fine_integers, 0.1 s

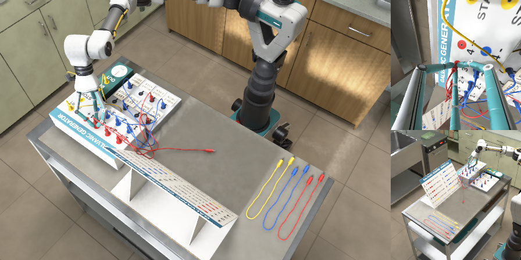R 792 -239 119, 27 28 -92, -95 25 -20, 8, tips 0 -11 198, 10 5 197, -10 3 198. Base. Camera 1078 501 1157, -41 -36 -84, -67 74 1
79211,-23853,11856,-17183,21433,716,830,0,-1094,19840,969,456,19706,-954,300,19794,0,0,0

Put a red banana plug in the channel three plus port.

79223,-23798,11910,-17231,21501,741,1020,0,-1141,19832,1044,483,19703,-1054,401,19794,-25,0,0
